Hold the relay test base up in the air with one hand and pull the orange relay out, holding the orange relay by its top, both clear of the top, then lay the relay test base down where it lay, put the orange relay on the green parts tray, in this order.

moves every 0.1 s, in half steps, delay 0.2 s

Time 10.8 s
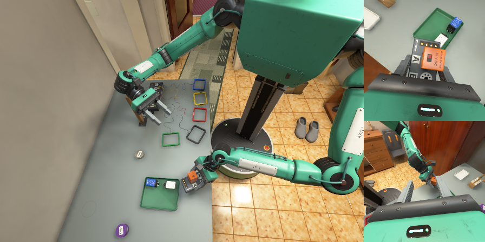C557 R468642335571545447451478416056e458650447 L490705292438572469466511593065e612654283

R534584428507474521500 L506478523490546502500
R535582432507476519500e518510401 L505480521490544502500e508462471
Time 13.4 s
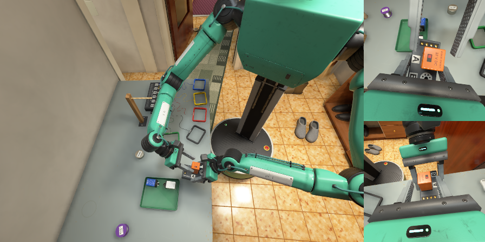C557 R493687306571565475485479403056e469659411 L491700299427569496514521597065e615639273

hold
hold
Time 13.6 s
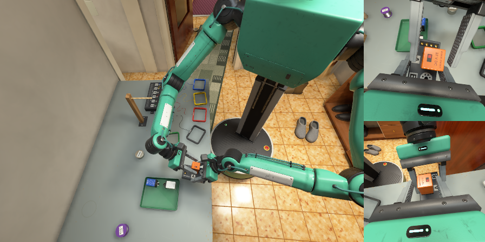C557 R495689305571566475485479403056e470660411 L491700299427569496514521597065e615639273

R501496504498500500460
R500498502498500500460
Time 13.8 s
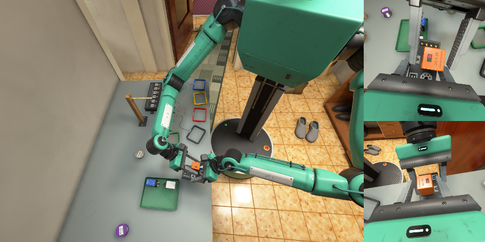C557 R495689305571566474485479403056e470660411 L491700299427569496514521597065e615639273

R502498501500500500460
R502498501500500502490
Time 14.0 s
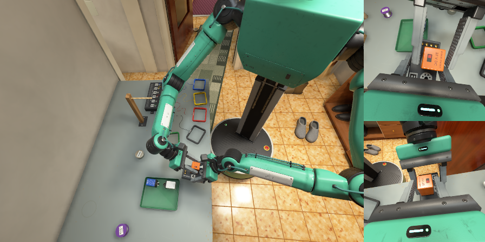C557 R495689305571565474485478404035e470660411 L491700299427569496514521597065e615639273

R502498501500500502490
R503500503500500500490
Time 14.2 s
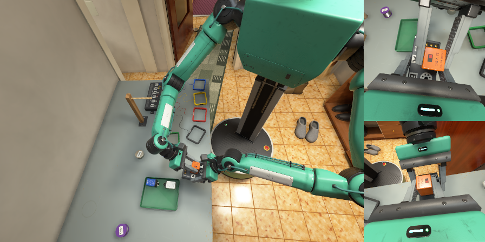C557 R495689305571566474485478404034e470660411 L491700299427568496514521597065e615639273

hold
hold
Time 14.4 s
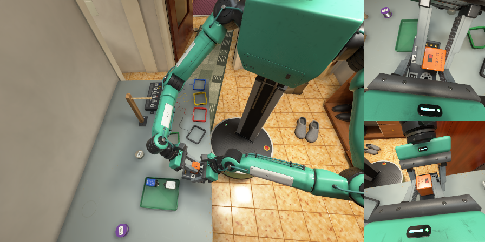C557 R495689305571566474485478404034e470660412 L491700299427568496514521597065e615639273

hold
hold
R502498501
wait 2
R505488505
R508478506
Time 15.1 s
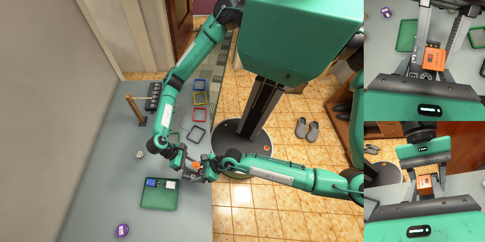C557 R495689305571566474485478404034e470660412 L491700299427569496514521597065e615639273

R510470506
R512464507
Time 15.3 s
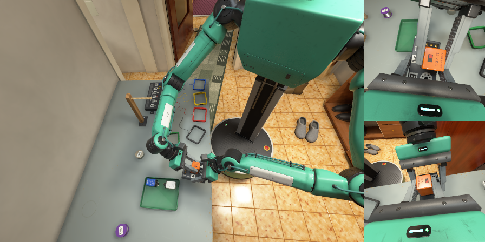C557 R495688305570566474485478404034e470660412 L491699299427568496514521597065e616639273

R514460507
R514458507
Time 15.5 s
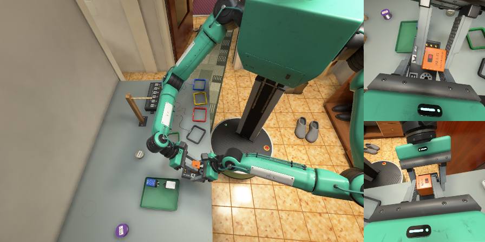C557 R495686306569567473485478404034e469659413 L491697300426567497514520597065e616639272

hold
R503490503
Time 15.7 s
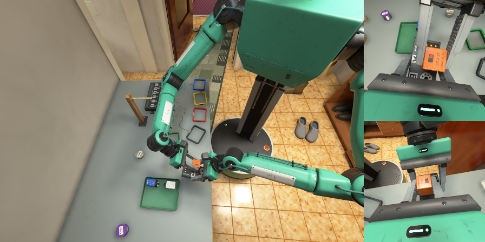C557 R496683306570567473485477404034e468659413 L491698299427568496514520597065e616639272

hold
R502496501500500500500
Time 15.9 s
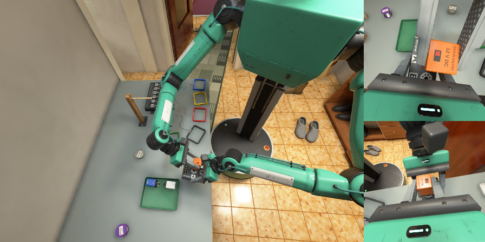C557 R497681306571566474485478404034e468659413 L491700299427568496514521597065e615639273

R499496502
R481490507
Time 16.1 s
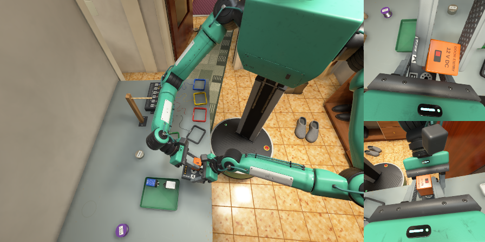C557 R497681306571566474485478404034e468659413 L491700299427569496514521597065e615639273

R459482510e491488498 L502498501500498500500
R433480512497496507500e482478494 L500500498502490500500
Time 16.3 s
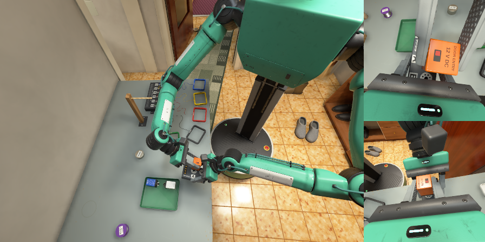C557 R496680307571566474485478404034e468658413 L491699299427568496514521597065e615639273

R420486509493488516500 L498504492504480501500
R432504498489480525500 L498510484506468501500
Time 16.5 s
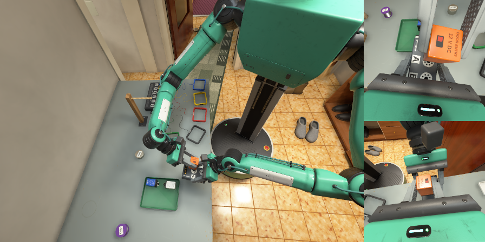C557 R491678308571566474486478404034e466656413 L491700299427569495512520597065e615640273

R457526483487476534500 L501514477508458498500
R472538476486474536500 L503516477510452498500
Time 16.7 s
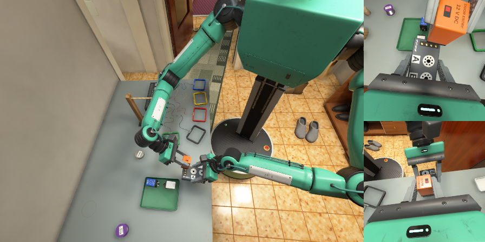C557 R481678308567570476493474404034e463652411 L490701297428569489503518598065e615644276

R474540475484472537500 L501516479510450500500
R472538476482472539500 L501516477510450500500
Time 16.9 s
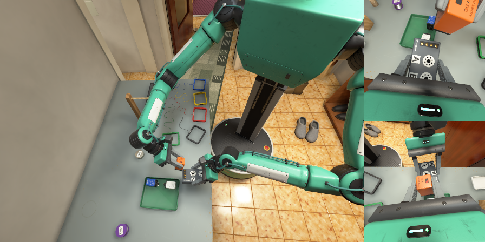C557 R477682306560577479506469405034e463650408 L490703295432570480487515598065e614649279

R472536476484474537500 L501516479510450500500
R471536474484474537500 L501516479510450498500
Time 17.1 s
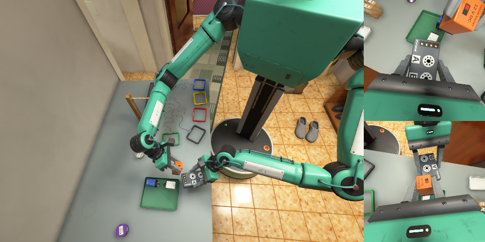C557 R474686303551584480521465409034e462648406 L490705292437572471468511594065e612653283

R471538474484474537500 L503518479510450498500
R471536474484474537500 L503516479510450498500
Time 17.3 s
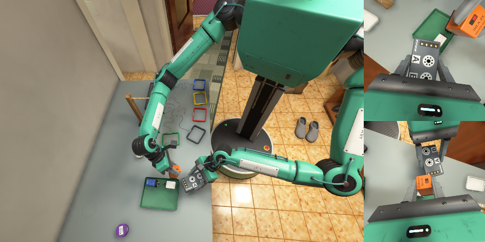C557 R470691300541589479535464413034e462647403 L490707290444574462451507587065e608657287

R471534472484474537500 L504518481510450498500
R473534471484472537500 L504516481510450498500
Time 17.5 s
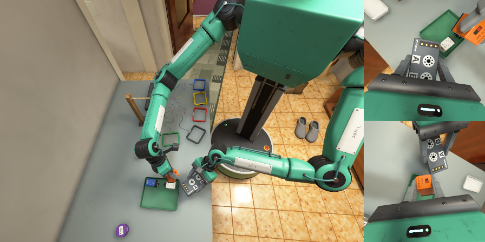C557 R467695297530593478548465420034e463646402 L490710287452576456436504576065e605659291

R473534473484472539500 L504518483510452498500
R473534471484474537500 L504524483510454498500
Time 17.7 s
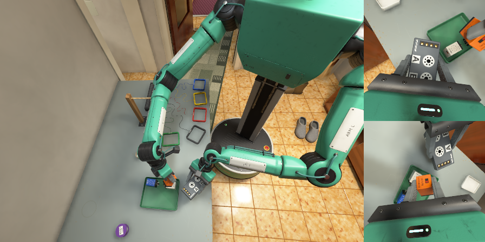C557 R463699294520595475561468428034e463646400 L490712284462578450422502562065e600661295

R471532472484474537500e514510489 L502534483508456500500
R471532472484474537500e514512490 L500552484504472501500
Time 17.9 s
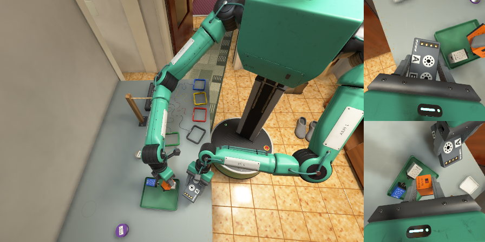C557 R460703291509595471573474437034e464646399 L491715282473581448412501547065e596662299

R475532471482474537500 L499564488502490500500
R477528473484474535500 L501552496
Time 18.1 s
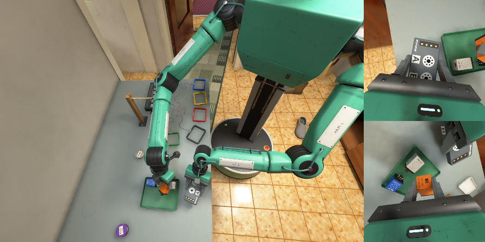C557 R456707287499594466582481446034e465647399 L490720280481582447406500533065e592663303

R480524476486478530500 L504530499
R488516484491486521500 L502510501
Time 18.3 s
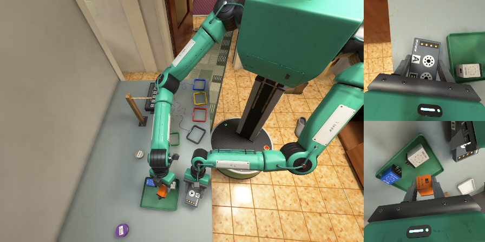C557 R453711284490591460589490456034e466648398 L490727279483583447405500531065e591664305

R494508493495492512500
hold
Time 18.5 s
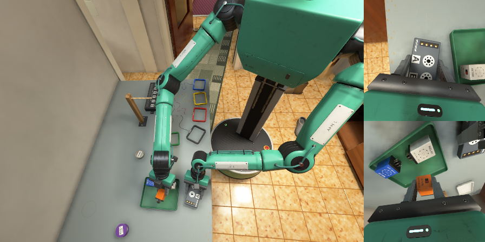C557 R451714281484588455593498463034e466649398 L490730279482583447405500532065e591664306

R502498500
hold
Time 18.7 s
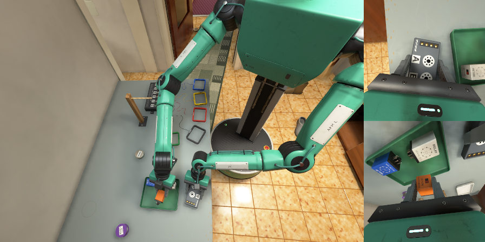C557 R450715281482587453594500465034e466649398 L490730279482583447405500532065e591664306

hold
L502500500500500500523
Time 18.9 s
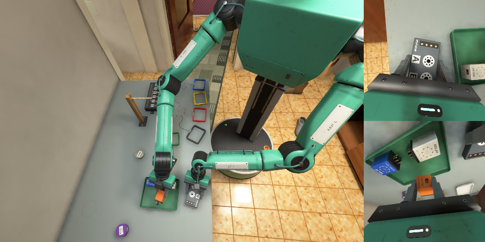C557 R450715280483587453594500465034e466649398 L490730279482583447405500532065e591664306

hold
hold
hold
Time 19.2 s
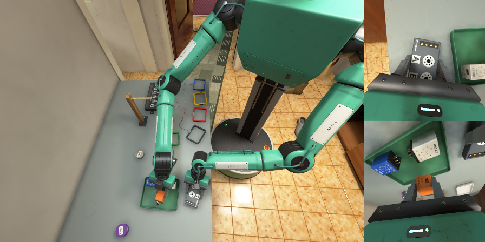C557 R450715280483587453594500465034e466649398 L490730279482583447405500532075e591664306

hold
hold
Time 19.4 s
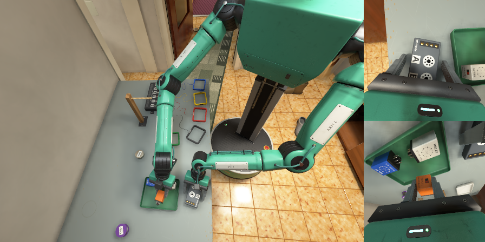C557 R450715280483587453594500465034e466649398 L490730279482583447405500532088e590664306

L502494501
L506482507
R502502501 L507464513
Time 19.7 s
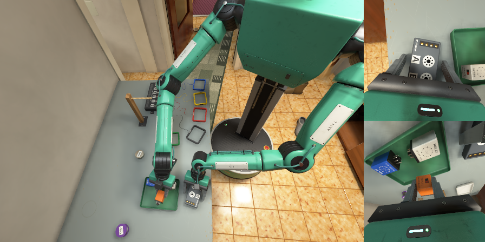C557 R450715280483587453594500465034e466649398 L490730279482583447405500532088e591664306

R501520504 L510444518
R501538506e512506489 L514430523
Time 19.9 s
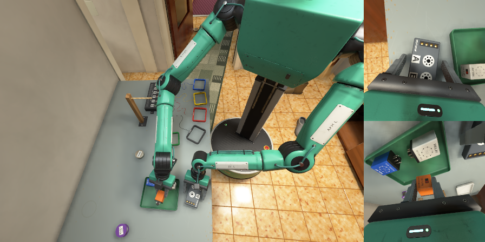C557 R450715280483587453594500465034e467649398 L491728280482583447405500532088e592664305

R501548506498502500500e511502485 L525424527
R501548506e512506483 L534422531
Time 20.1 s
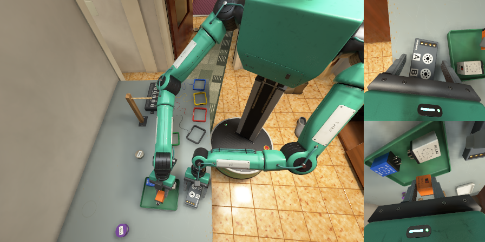C557 R450718281483587453594500465034e468650397 L492721282482583447405500532088e593663303

R503534503500502502500 L540432530
R502520501500502502512 L539444526
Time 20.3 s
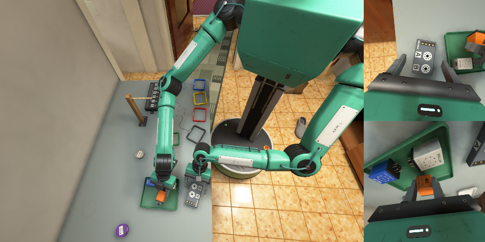C557 R449724281482586453593500464034e469650396 L494712285482583447405500532088e597663300

R502508501500500500500 L529462518500498500500
L519478510
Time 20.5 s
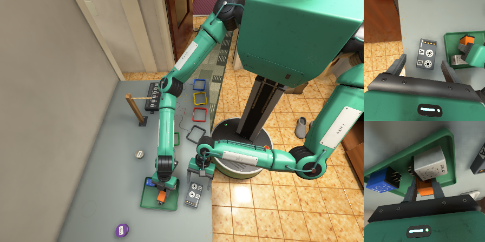C557 R450728281482586453593500464036e470651395 L498705288482583447405499532088e599663298

hold
L504496501
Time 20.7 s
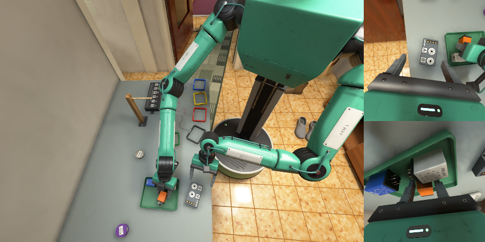C557 R450728281482587453593500464046e470651395 L501702290482583447405499532088e600663298

L502498501
hold
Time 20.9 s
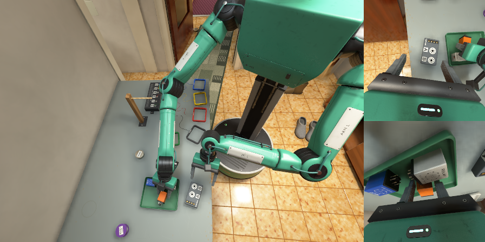C557 R450729281482587453593500464046e470651395 L501701290482583447405500531088e601663298

R503494503
R504476509
R506456515
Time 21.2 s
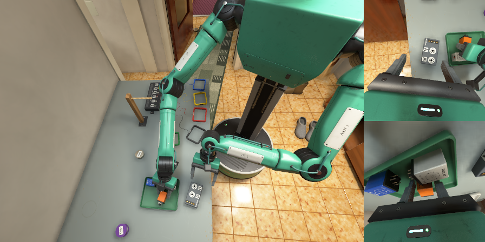C557 R450728281482587453593500464046e470651395 L501701290482583447405500531088e600663298

R507430519
R509412520
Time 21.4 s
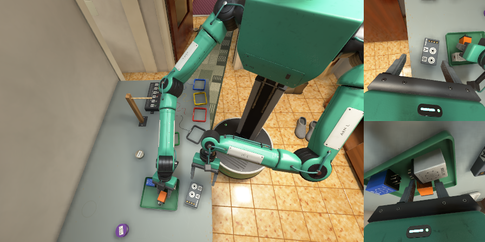C557 R450725283482587453593500464046e467650398 L501701290482583447405500531088e600663298

R508404517
R507412513
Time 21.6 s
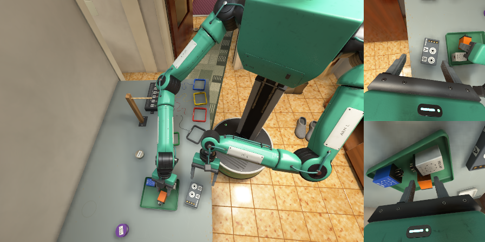C557 R451717285482586453593500464046e463647402 L501701290482583447405500531088e600663298

R506436507
R505462505
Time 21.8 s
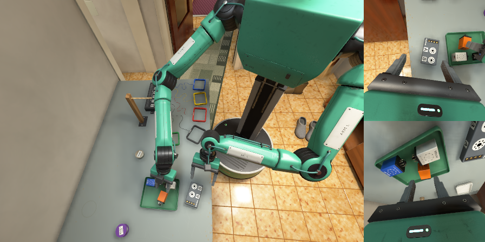C557 R451707287482586453593500464046e459643405 L501701290482583447405500531088e600663298

hold
R502494501
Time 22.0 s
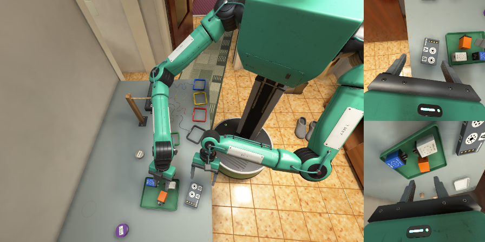C557 R452701287482586453593500464046e458642405 L501701290482583447405500531088e600663298

hold
hold
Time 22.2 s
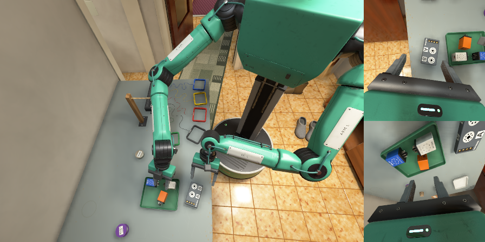C557 R452700287482587453593500464046e458641405 L501701290482583447405500531088e600663298

hold
hold
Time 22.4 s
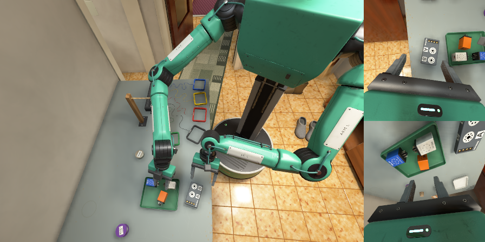C557 R452700287482587453593500464046e458641405 L501701290482583447405500531088e600663298

hold
hold
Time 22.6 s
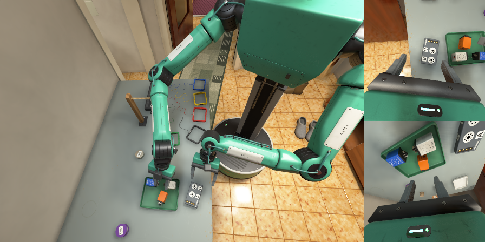C557 R452700287482587453593500464046e458641405 L501701290482583447405500531088e600663298

hold
hold
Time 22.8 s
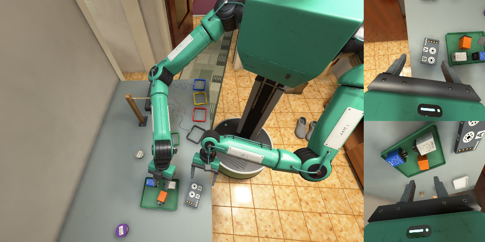C557 R452700287482587453593500464046e458641405 L501701290482583447405500531088e600663298

hold
